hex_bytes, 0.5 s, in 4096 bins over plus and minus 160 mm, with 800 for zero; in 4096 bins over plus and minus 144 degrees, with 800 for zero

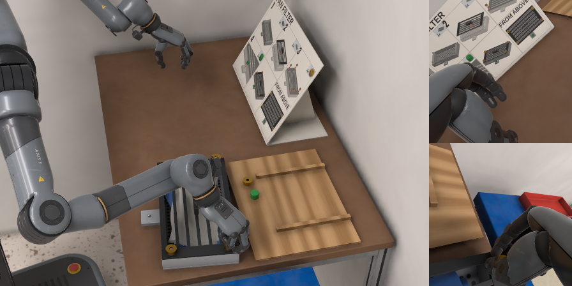R 32 1244 1054, 0 100 1, 80 0 -60, 8, tips 24 35 122, 24 55 123, 6 64 125, -13 42 56. L -136 1153 1681, -2 100 1, -99 -2 -11, 46, tips 17 -16 124, 26 -78 125, 6 -78 125, -15 -78 121. Base. Camera 1307, -1 66 75, 100 1 0

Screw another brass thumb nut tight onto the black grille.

7E07EF7B78067FB63C9ED7DC76F8038158D18118008618018017F084880080080080080080085C8008008008008008008008008008008008007FE8007FF
